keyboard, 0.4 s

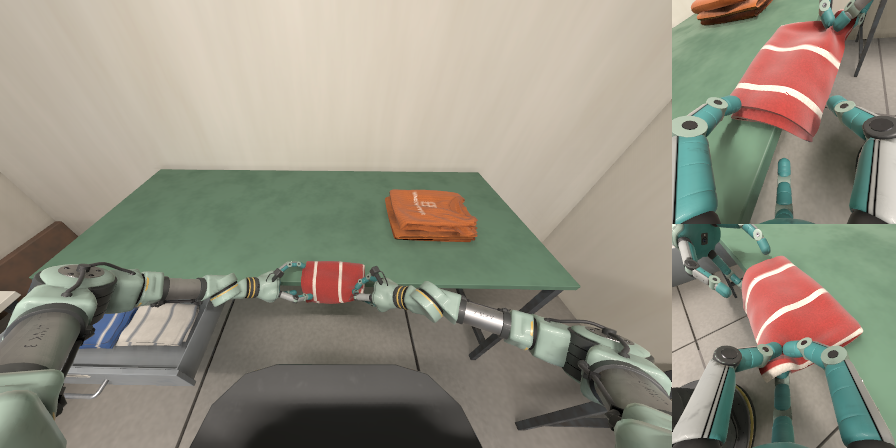R 69 637 385, -67 58 47, 73 41 54, 5, tips 0 -11 143, 9 2 142, -10 3 142. L -118 659 421, 79 49 37, 52 -22 -82, 107, tips 0 62 147, 53 -31 147, -53 -30 146. Base. Head 0 42. Camera 1463, 0 67 74, 100 0 0

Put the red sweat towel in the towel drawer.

R> z18 L> d17 f1 w3 e2 l1
